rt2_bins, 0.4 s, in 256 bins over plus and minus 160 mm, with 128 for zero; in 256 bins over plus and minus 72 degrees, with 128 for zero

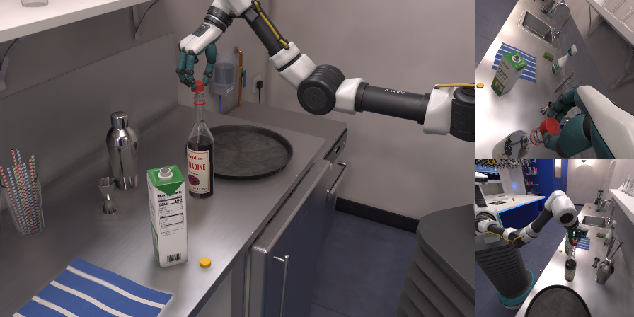R 512 -566 336, 6 3 -100, 93 37 7, 25, tips 15 26 124, 24 65 126, 6 67 125, -10 43 55, -22 42 50. Camera 764 513 746, -28 -83 -49, -95 30 2

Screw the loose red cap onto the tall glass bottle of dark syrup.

0 128 128 127 128 128 128 227 128 128 128 128 128 128 128 128 128 128 128 128 128 128 128
